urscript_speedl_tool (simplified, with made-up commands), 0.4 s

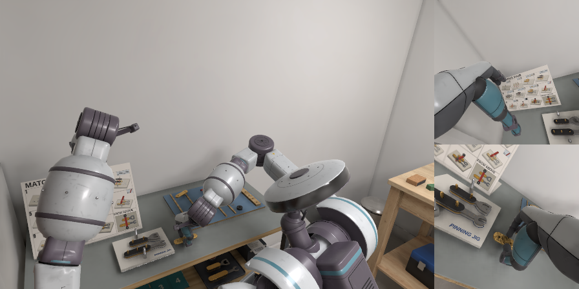R -110 864 966, -2 100 3, -47 -4 88, 9, tips 24 36 134, 26 77 135, 9 55 80. L -367 435 793, -11 97 23, 71 24 -67, 119, tips 22 14 152, 30 -130 154, 6 -130 154. Base. Camera 884, 1 40 92, 100 -3 0

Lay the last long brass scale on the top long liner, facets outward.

right: speedl(in_tool([0.048, 0.008, -0.115, 0.00, 0.00, 0.00]), a=5)
right: rq_move(255)
right: set_thumb([0.000, 0.000, 0.000])
right: set_index([0.000, 0.000, 0.000])
right: set_middle([0.000, 0.000, 0.000])
left: speedl(in_tool([0.000, 0.000, 0.000, 0.00, 0.00, 0.00]), a=5)
left: rq_move(0)
left: set_thumb([0.000, 0.000, 0.000])
left: set_index([0.000, 0.000, 0.000])
left: set_middle([0.000, 0.000, 0.000])
set_base([0.000, 0.000, 0.000])
